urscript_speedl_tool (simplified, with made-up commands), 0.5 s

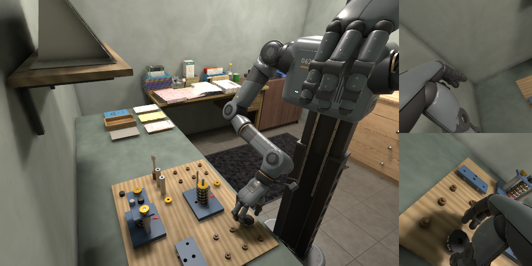R 183 625 531, 1 100 -1, -89 0 -46, 56, tips 17 11 124, 27 83 125, 6 83 124, -13 40 67. L 192 88 296, 0 100 0, 76 0 65, 96, tips 17 13 122, 29 -106 123, 6 -107 125, -18 -107 121. Base. Camera 674, 1 48 88, 100 -1 0

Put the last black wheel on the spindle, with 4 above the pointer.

right: speedl(in_tool([-0.002, 0.001, 0.030, 0.00, 0.00, -0.02]), a=5)
right: rq_move(151)
right: set_thumb([0.000, 0.010, 0.000])
right: set_index([-0.001, -0.014, 0.000])
right: set_middle([0.000, -0.014, 0.000])
right: set_ring([0.000, 0.000, 0.000])
left: speedl(in_tool([0.000, 0.000, 0.000, 0.00, 0.00, 0.00]), a=5)
left: rq_move(0)
left: set_thumb([0.000, 0.000, 0.000])
left: set_index([0.000, 0.000, 0.000])
left: set_middle([0.000, 0.000, 0.000])
left: set_ring([0.000, 0.000, 0.000])
set_base([0.000, 0.000, 0.000])
